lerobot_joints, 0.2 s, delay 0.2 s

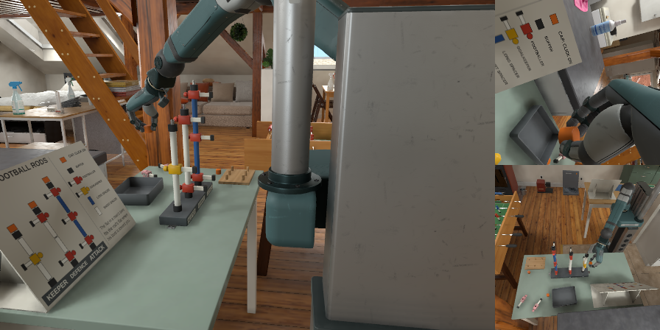R joints -57 46 76 11 -44, 475 608 304, 50 1 -86, 0 100 1, 16, tips 15 29 124, 21 60 125, 4 60 125. Torso joints 696. Base. Camera -554 165 504, 95 13 -28, 13 -99 0
{"j1.pos": -56.6, "j2.pos": 46.0, "j3.pos": 76.1, "j4.pos": 11.2, "j5.pos": -43.9, "grip.pos": 16, "thumb_x.pos": 14.8, "thumb_y.pos": 29.4, "thumb_z.pos": 123.9, "index_x.pos": 21.5, "index_y.pos": 60.5, "index_z.pos": 125.4, "middle_x.pos": 4.1, "middle_y.pos": 59.8, "middle_z.pos": 125.0, "t1.pos": 696.3, "forward.pos": 0.0, "left.pos": 0.0, "turn_left.pos": 0.0}

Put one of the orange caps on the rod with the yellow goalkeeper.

{"j1.pos": -53.5, "j2.pos": 35.1, "j3.pos": 82.9, "j4.pos": 15.8, "j5.pos": -44.0, "grip.pos": 1, "thumb_x.pos": 17.6, "thumb_y.pos": 48.2, "thumb_z.pos": 117.9, "index_x.pos": 20.3, "index_y.pos": 46.5, "index_z.pos": 120.3, "middle_x.pos": 4.4, "middle_y.pos": 54.0, "middle_z.pos": 122.8, "t1.pos": 696.3, "forward.pos": 0.0, "left.pos": 0.0, "turn_left.pos": 0.0}
